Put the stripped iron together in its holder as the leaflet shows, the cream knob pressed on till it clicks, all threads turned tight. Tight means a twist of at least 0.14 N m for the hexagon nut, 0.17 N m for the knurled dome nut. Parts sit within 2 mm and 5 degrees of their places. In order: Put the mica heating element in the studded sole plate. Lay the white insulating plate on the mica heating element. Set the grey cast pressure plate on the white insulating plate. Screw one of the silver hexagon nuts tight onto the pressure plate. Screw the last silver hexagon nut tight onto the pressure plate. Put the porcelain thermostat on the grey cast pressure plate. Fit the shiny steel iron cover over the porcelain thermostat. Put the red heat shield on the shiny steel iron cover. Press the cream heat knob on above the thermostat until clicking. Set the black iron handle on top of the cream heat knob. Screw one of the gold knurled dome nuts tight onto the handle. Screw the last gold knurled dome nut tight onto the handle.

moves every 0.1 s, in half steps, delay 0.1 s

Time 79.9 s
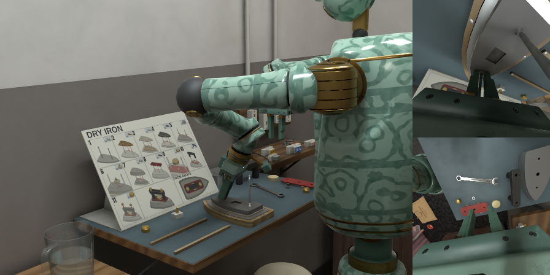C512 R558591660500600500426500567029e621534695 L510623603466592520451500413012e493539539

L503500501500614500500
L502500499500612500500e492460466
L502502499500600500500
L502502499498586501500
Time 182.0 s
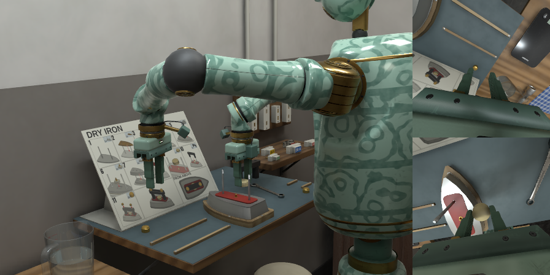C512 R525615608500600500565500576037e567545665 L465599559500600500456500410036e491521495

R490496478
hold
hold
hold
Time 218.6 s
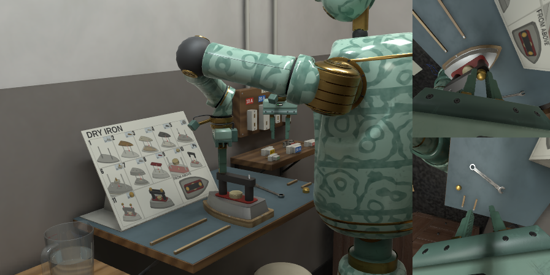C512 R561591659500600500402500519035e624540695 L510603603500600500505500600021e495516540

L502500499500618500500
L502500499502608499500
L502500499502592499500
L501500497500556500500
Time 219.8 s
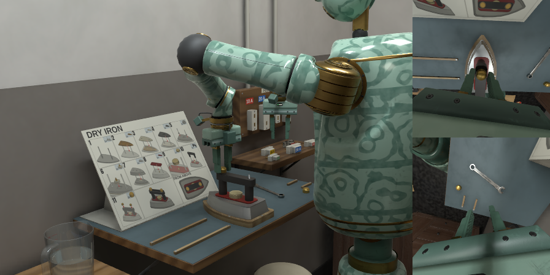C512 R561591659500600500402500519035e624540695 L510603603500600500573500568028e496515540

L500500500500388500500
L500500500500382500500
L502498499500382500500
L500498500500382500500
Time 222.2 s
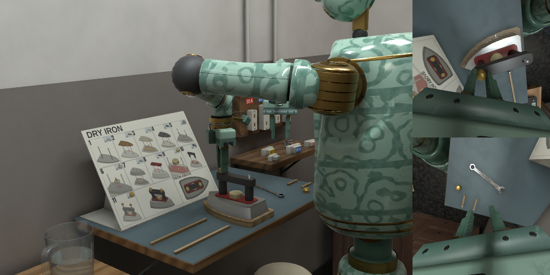C512 R561591659500600500402500519035e624540695 L510603603500600500524500403021e492526537

L500498500500614500500
L500498500500620500500
L500500500502622499500
L500500500502622499500
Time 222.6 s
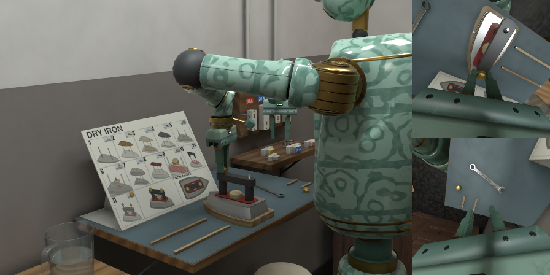C512 R561591659500600500402500519035e624540695 L510603603500600499445499416021e493523538

L500500500502622499500
L500498500502620499500
L500498500502620499500
L500498500502620499500
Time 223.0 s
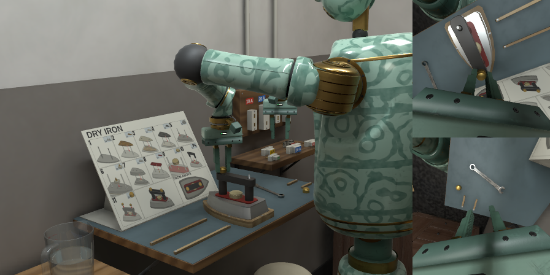C512 R561591659500600500402500519035e624540695 L510603603500600500401500488021e494520538

L500500500500620500500
L500500500500620500500
L500500500502622499500
L500500500502622499500
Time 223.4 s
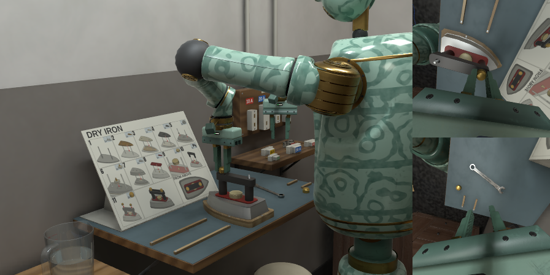C512 R561591659500600500402500519035e624540695 L510603603500600500427500568021e495518539

L500498500500620500500
L502500499500620500500
L502500499502620499500
L502500499502622499500
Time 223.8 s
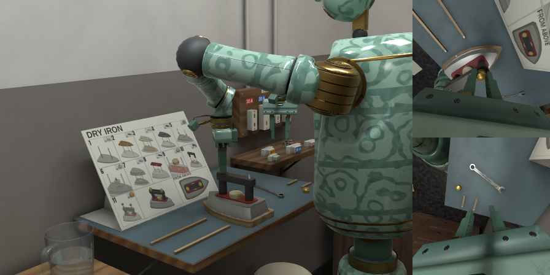C512 R561591659500600500402500519035e624540695 L510603603500600500505500600021e495516540

L502500499500620500500
L502498499500608500500
L501498497500592500500
L501498497500556500500
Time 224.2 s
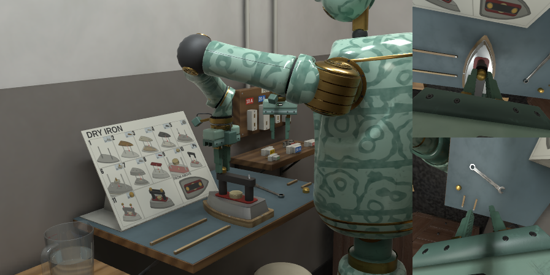C512 R561591659500600500402500519035e624540695 L510603603500600500576500565021e496515541

hold
hold
L502498499500500500500
hold
L501498497500498500510
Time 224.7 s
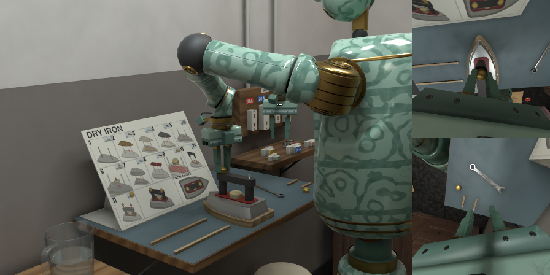C512 R561591659500600500402500519035e624540695 L510603603500600500586500551021e496514541

L501498497500496500508
L500500500500488500500
L500500500500458500500
L500500500500426500500
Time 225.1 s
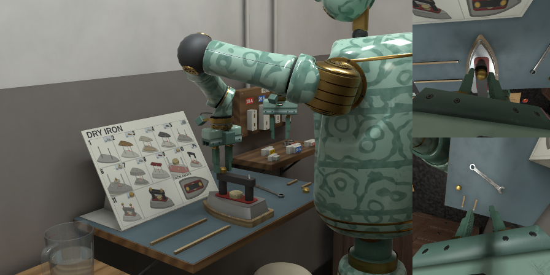C512 R561591659500600500402500519035e624540695 L510603603500600500582500558031e496514541

L502498499500402500500e498502501
L502498499500390500500
L500498500500384500500
L500500500500380500500
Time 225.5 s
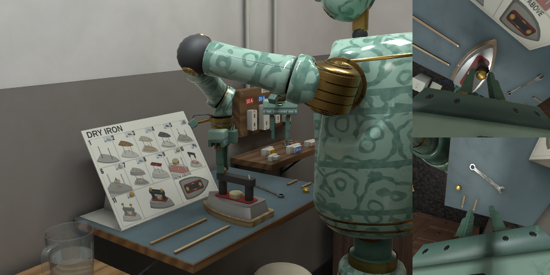C512 R561591659500600500402500519035e624540695 L510603603500600500524500597029e496515540

L500500500500380500500
L500500500500382500500
L501500497498382501500
L502498499499382503500
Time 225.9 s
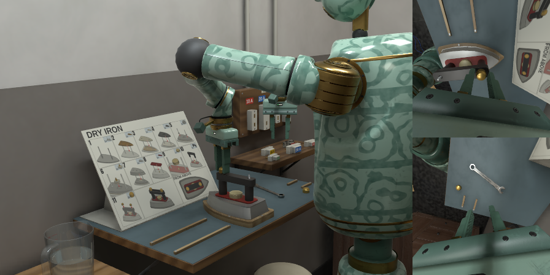C512 R561591659500600500402500519035e624540695 L510603603500600500442500581029e495517539

L500498500501382502500
L500498500500380500500
L502500499500380500500e498504497
L502500499500382500500
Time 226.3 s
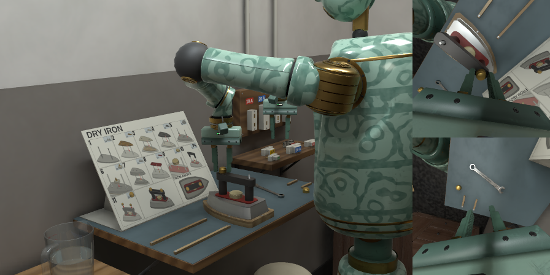C512 R561591659500600500402500519035e624540695 L510603603500600500400500509029e494519539

L500500500498382501500
L500500500498380501500
L500498500500380500500
L502498499500382500500
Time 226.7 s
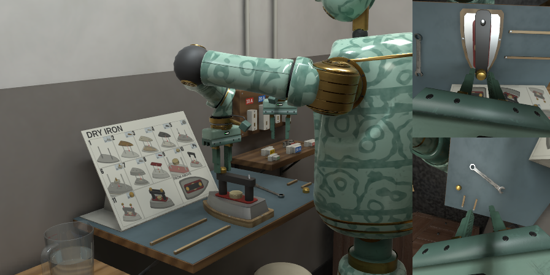C512 R561591659500600500402500519035e624540695 L510603603500600500428500431029e494521538

L501500497498382501500
L502500499498384501500
L502500499500394500500
L500498500501410502489
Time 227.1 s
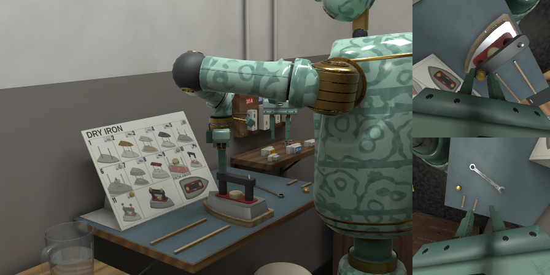C512 R561591659500600500402500519035e624540695 L510603603500600500504500400029e493524537

L500500500500442500500
L500500500500478500500
L502500499500526500494
L502500499500568500500
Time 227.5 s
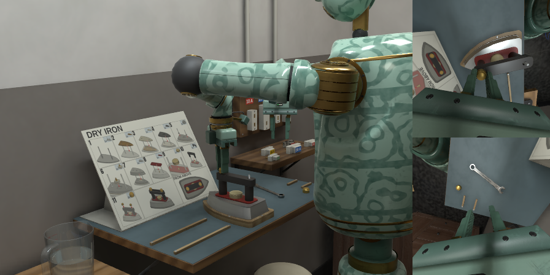C512 R561591659500600500402500519035e624540695 L510603603500600500535500406021e492527536

L500500500500600500500
L500500500500614500500
L500500500500618500500
L500500500500620500500
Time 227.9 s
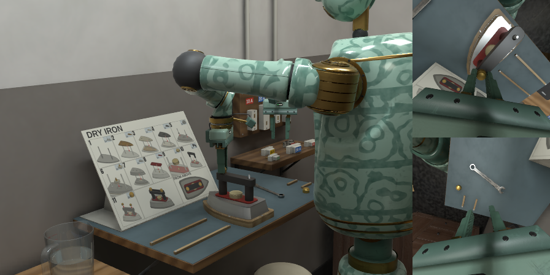C512 R561591659500600500402500519035e624540695 L510603603500600500465500406021e493524537

L500500500502620499500
L500500500502620499500
L499500498502620499500
L500500500502620499500
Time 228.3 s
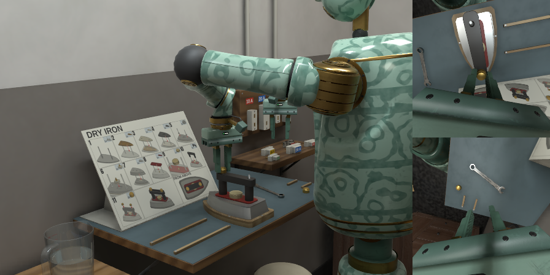C512 R561591659500600500402500519035e624540695 L510603603500600500406500466021e494521538

L500500500500620500500
L500500500500620500500
L500500500502620499500
L499500498502620499500
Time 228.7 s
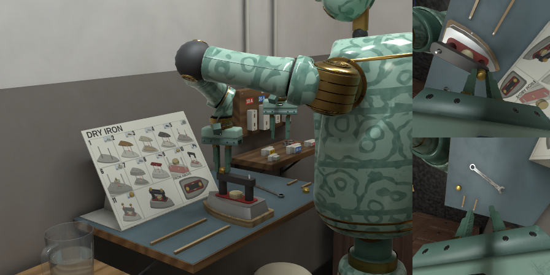C512 R561591659500600500402500519035e624540695 L510603603500600500413500550021e495518539

L499500498500620500500
L499500498500620500500
L500500500500620500500
L500500500500620500500
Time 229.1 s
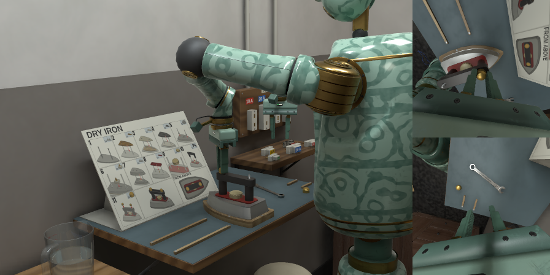C512 R561591659500600500402500519035e624540695 L510603603500600500482500598021e495516540

L500500500500620500500
L500500500502618499500
L499500498502608499500
L499500498500590500500
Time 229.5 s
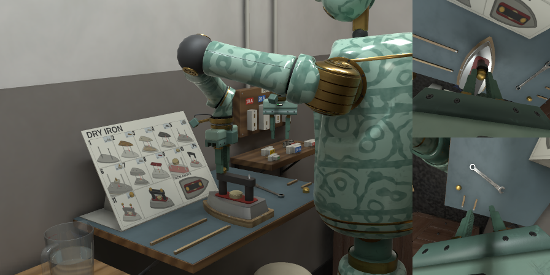C512 R561591659500600500402500519035e624540695 L510603603500600500562500579021e496515540

L500500500500554500500
L500500500500522500500
hold
hold
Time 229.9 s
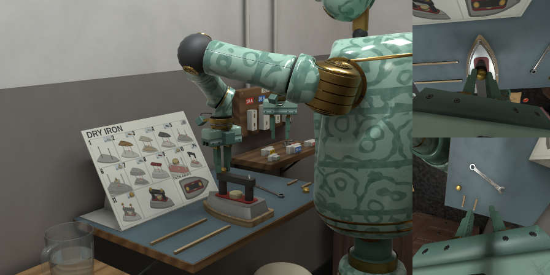C512 R561591659500600500402500519035e624540695 L510603603500600500584500554021e496514541

L499500498500498500510
L499500498500498500507
L502500499500500500500
hold
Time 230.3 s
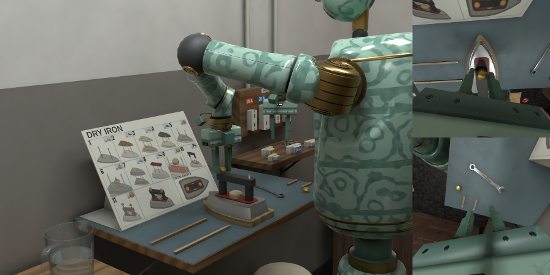C512 R561591659500600500402500519035e624540695 L510603603500600500584500554028e496514541

L502498499500494500500
L500498500500464500500
L500498500500430500500
L500500500500402500500e498502501
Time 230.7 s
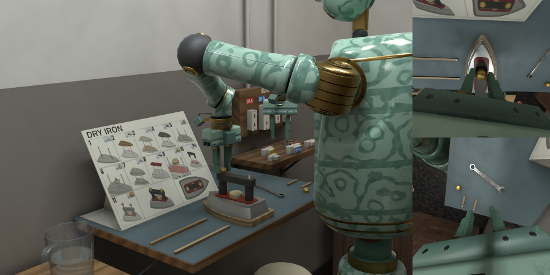C512 R561591659500600500402500519035e624540695 L510603603500600500574500567028e496515540

L502500499500388500500
L502500499498382501500
L502498499498382501500
L500498500500382500500
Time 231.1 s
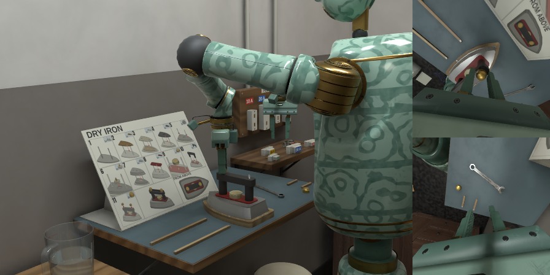C512 R561591659500600500402500519035e624540695 L510603603500600500503500600028e496515540

L500498500501380502500
L499500498500380500500
L501500497500382500500
L500500500500382500500
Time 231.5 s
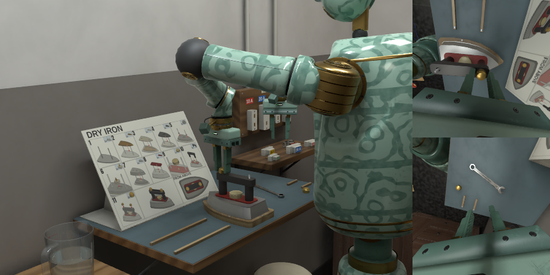C512 R561591659500600500402500519035e624540695 L510603603500600500426500568028e495517540

L502498499498382501500
L500500500498392501500
L502500499501410502500
L500500500501446502500
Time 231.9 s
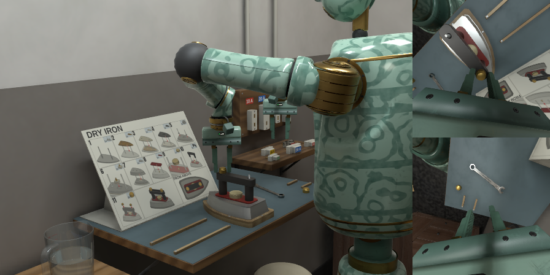C512 R561591659500600500402500519035e624540695 L510603603500600500400500494028e494519539

L500498500500480500500
hold
hold
L502500499500500500488
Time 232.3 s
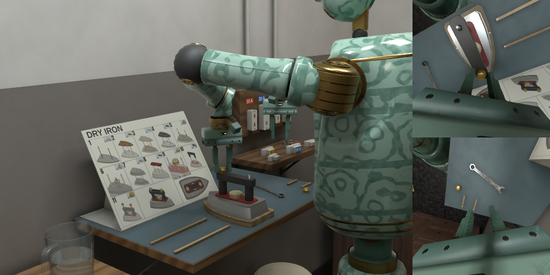C512 R561591659500600500402500519035e624540695 L510603603500600500402500478028e494520538

hold
hold
hold
L499500498500504500493
L499500498500526500500
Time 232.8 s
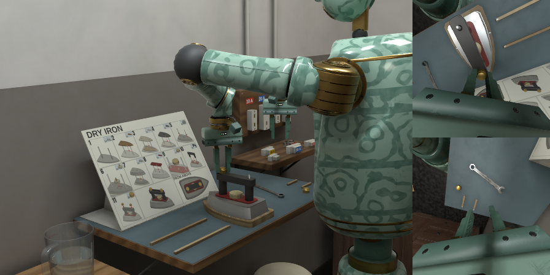C512 R561591659500600500402500519035e624540695 L510603603500600500402500478021e494520538

L499500498500548500504
L499500498500568500500
L499500498500578500500
L499500498500582500500
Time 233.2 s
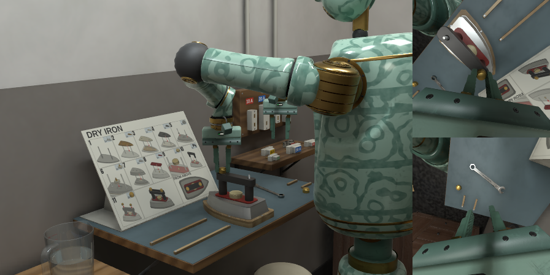C512 R561591659500600500402500519035e624540695 L510603603500600500401500515021e494519539

L499500498500582500500
L499500498500582500500
L499500498502582499500
L499500498502582499500
